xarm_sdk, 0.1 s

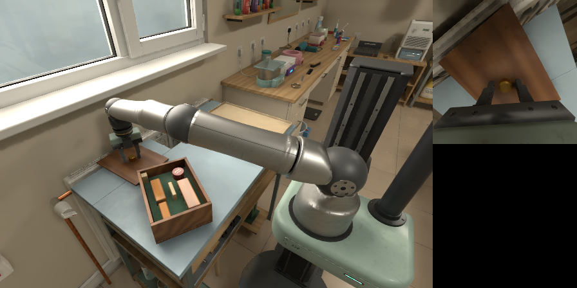R 131 -709 31, 0 0 -100, -89 46 0, 46. Base. Camera 515 -13 625, -66 -46 -60, -57 82 -1
arm.set_servo_cartesian([131.4, -709.5, 31.4, -180.0, 0.0, -117.4])
arm.set_gripper_position(355)
base.move(0.0, 0.0, 0.0)

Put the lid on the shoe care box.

arm.set_servo_cartesian([131.4, -709.4, 31.4, -180.0, -0.1, -117.4])
arm.set_gripper_position(131)
base.move(-0.2, 0.0, 0.0)
